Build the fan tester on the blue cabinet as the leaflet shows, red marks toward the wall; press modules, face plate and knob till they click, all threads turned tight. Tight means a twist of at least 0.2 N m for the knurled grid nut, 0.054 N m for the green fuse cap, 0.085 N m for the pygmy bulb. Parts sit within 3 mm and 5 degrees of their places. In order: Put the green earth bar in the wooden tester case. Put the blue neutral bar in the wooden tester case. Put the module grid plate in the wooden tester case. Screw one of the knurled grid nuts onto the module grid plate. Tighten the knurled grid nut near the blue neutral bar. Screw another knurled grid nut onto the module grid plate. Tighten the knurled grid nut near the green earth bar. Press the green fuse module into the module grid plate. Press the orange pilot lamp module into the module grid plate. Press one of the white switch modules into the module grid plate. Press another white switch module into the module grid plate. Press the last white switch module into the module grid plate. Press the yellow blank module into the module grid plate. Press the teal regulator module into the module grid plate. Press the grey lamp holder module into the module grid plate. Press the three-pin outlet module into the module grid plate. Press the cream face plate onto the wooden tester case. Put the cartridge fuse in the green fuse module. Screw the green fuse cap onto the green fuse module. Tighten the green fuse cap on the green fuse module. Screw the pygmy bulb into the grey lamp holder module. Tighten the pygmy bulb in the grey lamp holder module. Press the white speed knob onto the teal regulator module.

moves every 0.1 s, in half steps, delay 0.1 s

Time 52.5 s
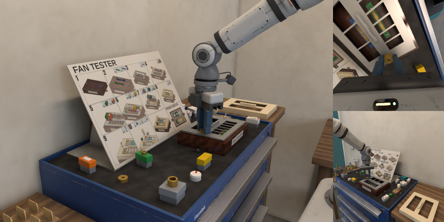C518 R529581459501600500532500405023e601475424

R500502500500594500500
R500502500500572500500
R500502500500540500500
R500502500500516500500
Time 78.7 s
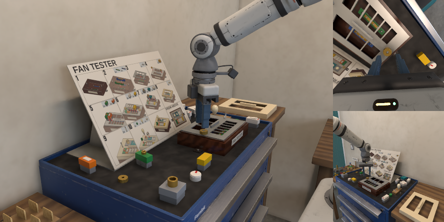C518 R525571456501600501536500407036e602474422

R421494430500414500500
R417500424500410500500
R419500423500408500500
R416500423500408500500
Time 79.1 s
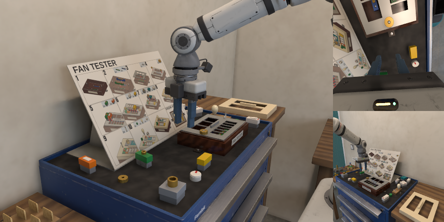C518 R509570441501600501584500446036e591477420

R415500424497408500500
R417504424497408500500
R417520424499408502500
R417540424500410500500
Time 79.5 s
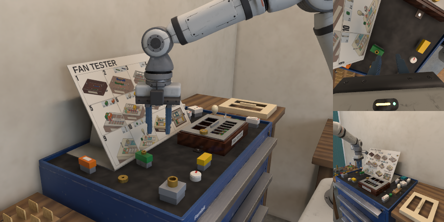C518 R491570425501600501600499510036e577484416

R422562431500416500500
R433574440499428502500
R456560460499450502500
R475536476499474502500
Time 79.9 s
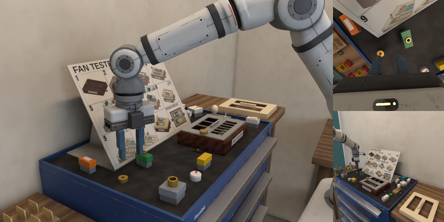C518 R476583411501600501579499562036e563493412

R491514492499490502500
hold
hold
hold
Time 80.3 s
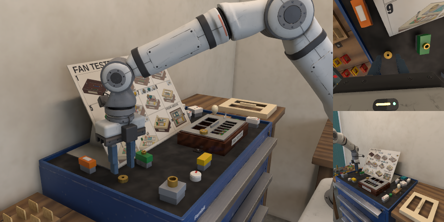C518 R474586409500600500574500568036e561495411

R501518498
R501536496
R500538497
R500524500
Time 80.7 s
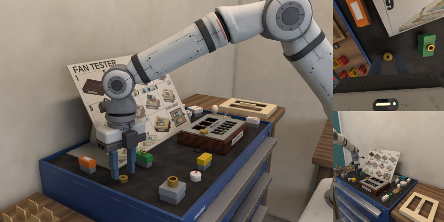C518 R474592409500600500574500568036e560496411

R502510501
hold
hold
R500500500500500500480
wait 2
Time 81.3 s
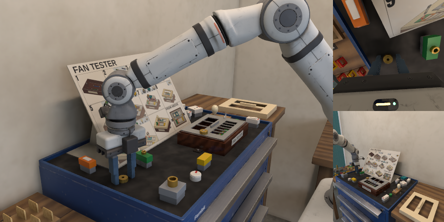C518 R474593409500600500574500568036e559496411

hold
hold
hold
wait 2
R501486498500500500490
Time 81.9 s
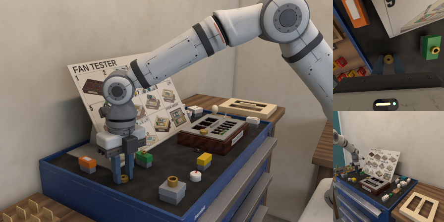C518 R474593409500600500574500568024e559496411

R503470503500498500500
R512440513500488500500
R526418528500472500500
R548424554500446500500
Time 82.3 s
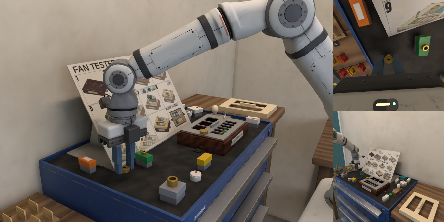C518 R476582412500600500567500574024e565492412

R570448578500424500500
R581476593500410500500
R587492595501406498500
R588500597501404498500
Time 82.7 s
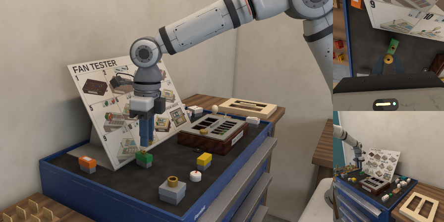C518 R492575430499600500512501599024e579483419

R589500599501402498500
R589500599503402500500
R589500599503402500500
R589500599501402498500
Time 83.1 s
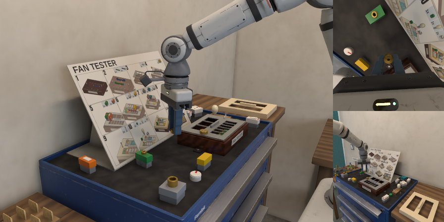C518 R511576450500600500445500583024e592478424

R589500599501404498500
R589500599501404498500
R590500598503402500500
R589500599503402500500
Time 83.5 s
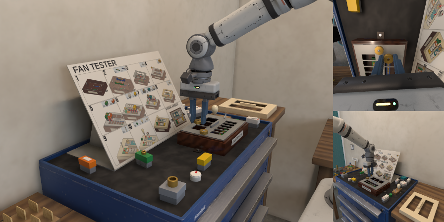C518 R530575470500600499404500528024e601475428

R589500599501404498500
R583500594501410498500
R573500584501420498500
R551500557501444498500
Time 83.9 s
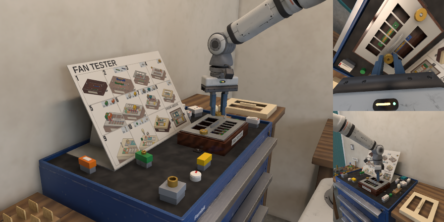C518 R548575491501600500408500460024e607475432

R528500532501468498500
R510500513500486500500
hold
hold
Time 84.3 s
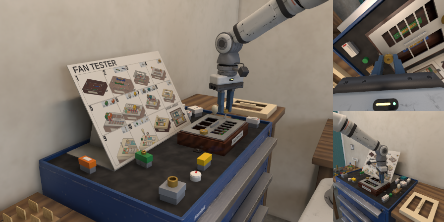C518 R551576494501600499413500451024e607475433

hold
R501506498
R503514500
R503516500
R500512500
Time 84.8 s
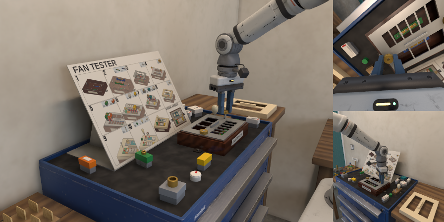C518 R551577494501600499413500451024e607475434

R500510500
R500510500
R500512500
R500510500
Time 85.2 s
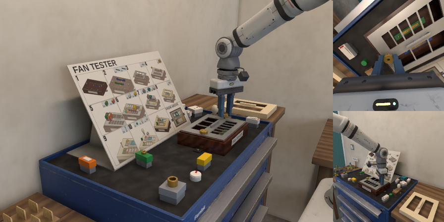C518 R551580493501600499413500451024e606475434

hold
hold
R502504501498526499500
R499504502500554500500
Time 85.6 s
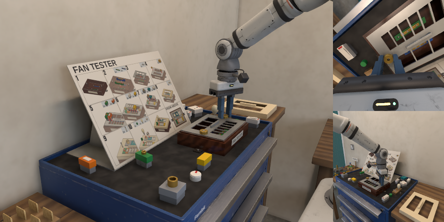C518 R551580493501600499412500453024e606475435

R499504502500582500500
R499504502500602500500
R499504502500612500500
R499504502500616500500
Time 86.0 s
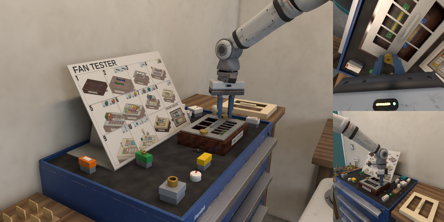C518 R551580493500600499401500513024e606475435

R499504502500616500500
R499504502500614500500
R499502502500614500500
R500502503500616500500
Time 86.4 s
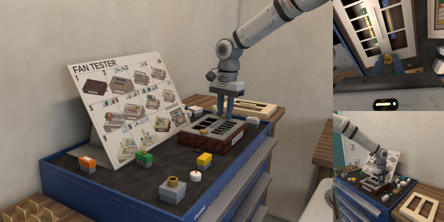C518 R551581493500600499442500581024e606475434

R500502503500616500500
R500502503500616500500
R500502503502614501500
R500502503502614501500
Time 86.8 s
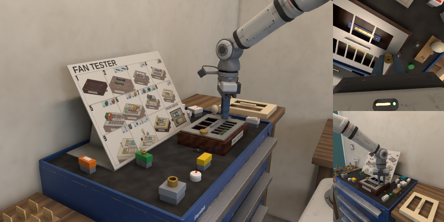C518 R551581494500600500521500598024e606475434

R500502503500616500500
R500502503500616500500
R500502503500614500500
R500502503502614501500
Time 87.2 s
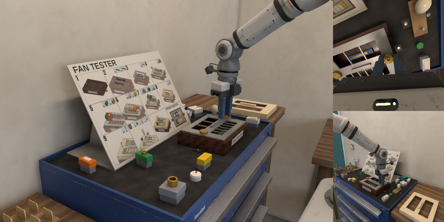C518 R551581494500600501586499551024e606475434

R500502503502616501500
R500502503500616500500
R502502501500614500500
R502502501502614501500
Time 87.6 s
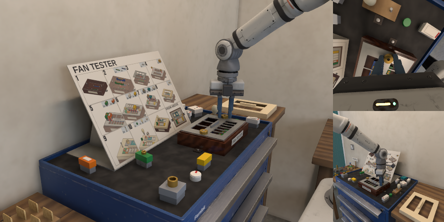C518 R551581494501600501596499471024e606475434

R502502501502614501500
R502502501500614500500
R502502501500616500500
R502502501502616501500
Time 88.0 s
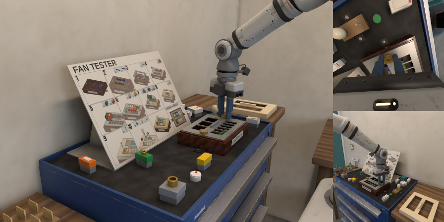C518 R551581494502600500544499410024e606475435

R500502500502614501500
R500502500500610500500
R500502500500594500500
R499502502500572500500
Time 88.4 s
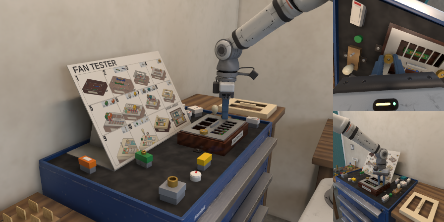C518 R551581493501600499460500408024e605475435

R500502503500542500500
hold
hold
hold
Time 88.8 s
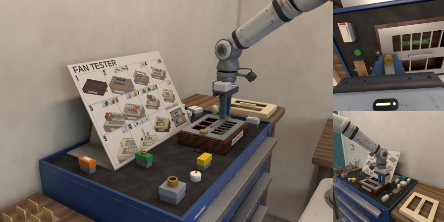C518 R551581493501600499444500417024e605476435

R499500502502474501510
R499500502502446501508
R499500502502416501500
R500500500502396501500
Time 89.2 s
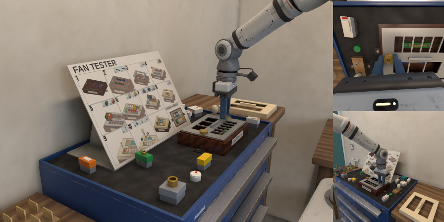C518 R551581494501600500467500406033e606475435

R500498500500386500500
R502498501500384500500
R500500500500384500500
R500500500500384500500
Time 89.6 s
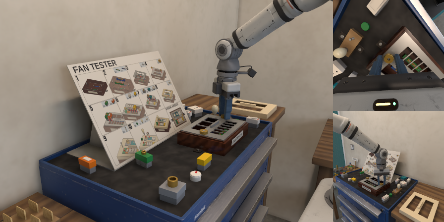C518 R551581494500600500546500411032e606475434

R500500500500384500500
R500500500500384500500
R500500500500384500500
R500500500500384500500
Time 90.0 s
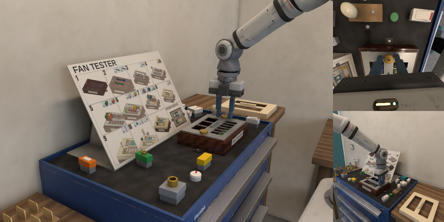C518 R551581494500600500597500475032e606475434

R500500500501384498500
R500500500501384498500
R500498500500384500500
R500500500500384500500
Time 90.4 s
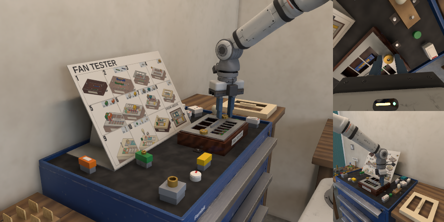C518 R551581494500600501583500556032e606475434

R500500500500384500500
R500500500501384498500
R500500500501384498500
R500500500500384500500
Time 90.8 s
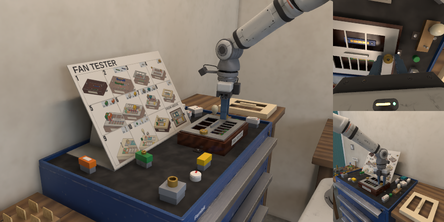C518 R551581494500600500514500599032e606475434

R500500500500384500500
R500500500500384500500
R501500498500384500500
R501498498500384500500
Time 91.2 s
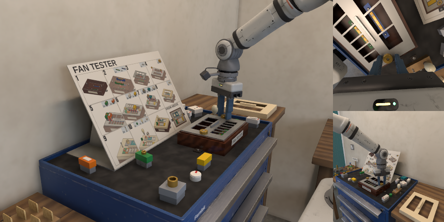C518 R551581494500600500435500576032e606475435

R500498500501386498500
R500500500501388498500
R500500500500406500500
R500500500500432500484
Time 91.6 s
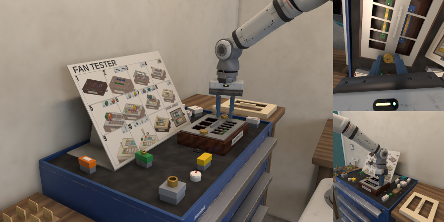C518 R551581494501600500400501505032e606475435

R500500500500486500500
R500500500500538500500
R500500500500580500500
R500500500502604501500
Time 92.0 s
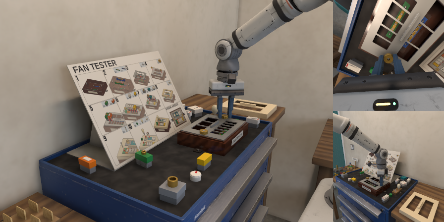C518 R551581494501600500400501506023e606475435

R500500500502614501500
R499500502499616502492
R499500502499616502500
R499500502500616500500
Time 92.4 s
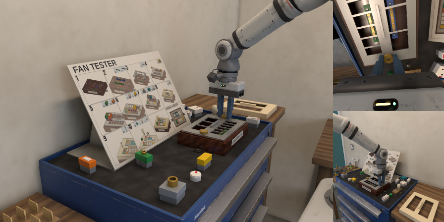C518 R551581494501600500436501577023e606475435

R499500502500616500500
R499500502502616501500
R499500502502616501500
R499500502500616500500
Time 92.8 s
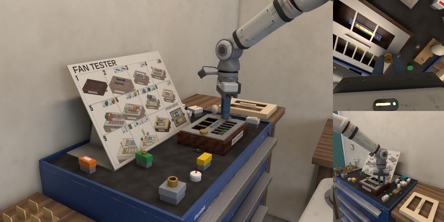C518 R551581494500600500515500599023e606475434

R499500502500616500500
R499500502502616501500
R499500502502616501500
R500500503500616500500
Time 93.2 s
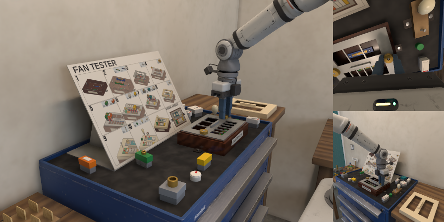C518 R551581493500600500584500555023e606475434

R500500503500616500500
R500500503500616500500
R500500503500616500500
R500500503500616500500
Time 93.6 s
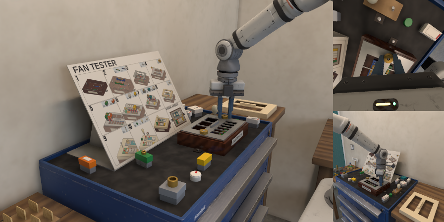C518 R551581493500600500597500475023e606475434

R500500503500616500500
R500500503500616500500
R502500501500616500500
R502500501500616500500
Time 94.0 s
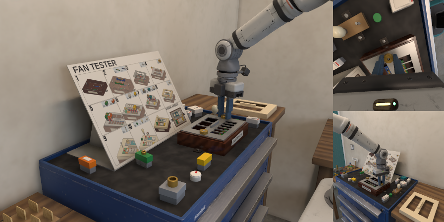C518 R551581493500600500546500411023e606475435

R502500501500616500500
R502500501500614500500
R502500501500596500500
R502500501500572500500
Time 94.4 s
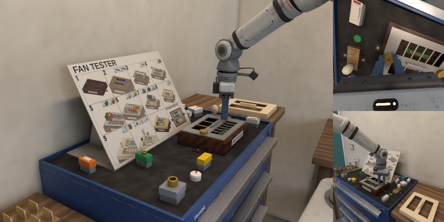C518 R551581494500600500466500406023e606475435

R500500500500540500500
hold
hold
hold
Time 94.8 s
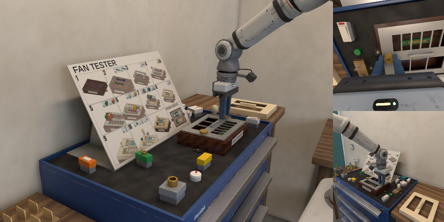C518 R551581494500600500444500417023e606475435

R500500500500474500510
R500500500500446500509
R500500500500416500500
R502500501500396500500
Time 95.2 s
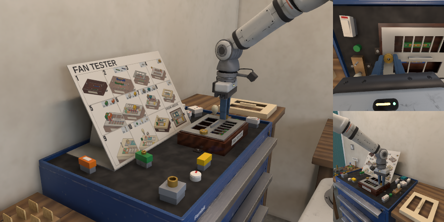C518 R551581494501600500467500406031e606475435

R502498501500386500500
R500498500500384500500
R500500500500384500500
R500500500500384500500
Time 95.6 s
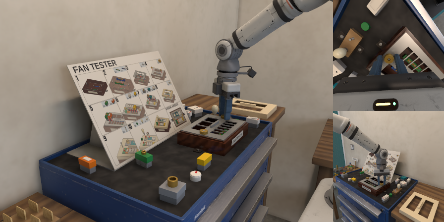C518 R551581494501600500546500411032e606475435

R500500500500384500500
R500500500500384500500
R500500500500384500500
R500500500500384500500
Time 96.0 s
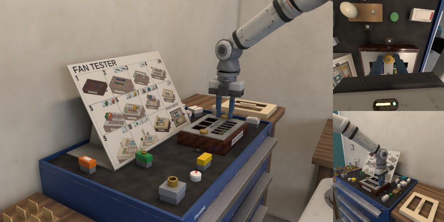C518 R551581494500600500597500476032e606475435

R500500500500384500500
R500500500500384500500
R500500500500384500500
R500498500500386500500
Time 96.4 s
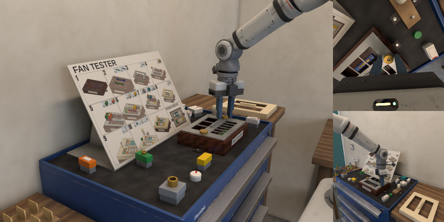C518 R551581494500600500583500556032e606475435

R500498500500386500500
R500500500500384500500
R500500500500384500500
R500500500502384501500
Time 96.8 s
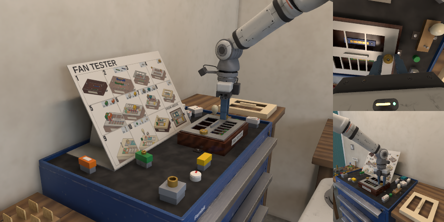C518 R551581494500600499514501599032e606475435

R500500500502384501500
R501500498501384498500
R500500500501384498500
R500498500500384500500
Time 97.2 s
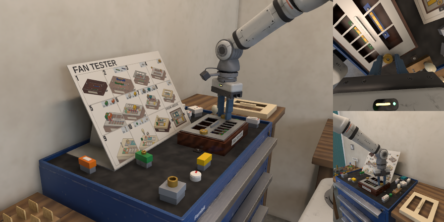C518 R551581494501600500436501577032e606475435

R500498500500384500500
R501500498500388500500
R498500499500406500500
R500500500500432500485
